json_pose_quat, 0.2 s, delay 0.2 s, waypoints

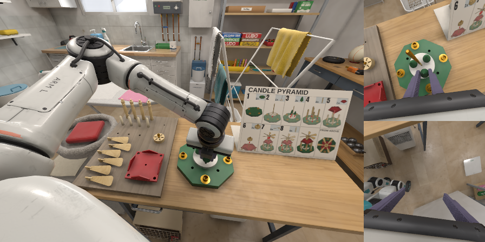R 222 -458 133, 0 0 -100, 1 -100 0, 128. L 458 124 85, 33 7 -94, 22 -97 0, 27. Base. Head 31 39. Camera 143 45 511, 66 40 -63, 52 -85 0
{"right": {"position": [0.222, -0.458, 0.133], "rotation": [0.002, -1.000, -0.005, 0.000], "gripper": 0.128}, "left": {"position": [0.458, 0.124, 0.085], "rotation": [0.018, -0.979, -0.111, -0.171], "gripper": 0.027}, "base": [0.000, 0.000, 0.000], "head": [0.547, 0.680]}

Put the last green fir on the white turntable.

{"right": {"rotation": [0.000, -1.000, 0.000, 0.000]}, "left": {"position": [0.458, 0.124, 0.076], "rotation": [0.019, -0.979, -0.109, -0.172], "gripper": 0.000}, "base": [0.000, 0.000, 0.001], "head": [0.545, 0.680]}
